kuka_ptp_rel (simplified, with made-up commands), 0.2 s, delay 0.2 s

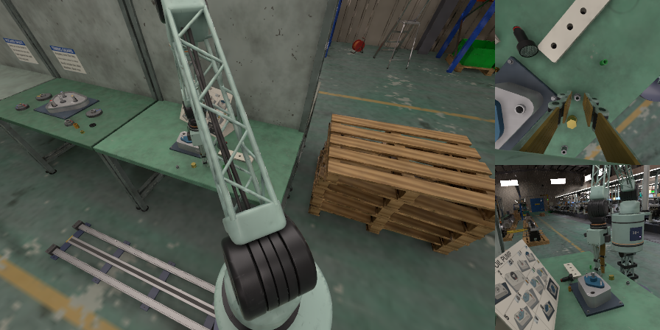R joints 46 54 106 0 21 -81, 555 -541 35, -1 1 -100, -58 81 1, 31. Torso joints 228. Base. Camera 11 135 859, 27 -64 -72, -92 -38 0

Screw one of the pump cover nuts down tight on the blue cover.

PTP_REL {A1 0.02, A2 0.02, A3 0.03, A4 -0.02, A5 -0.06, A6 0.00}
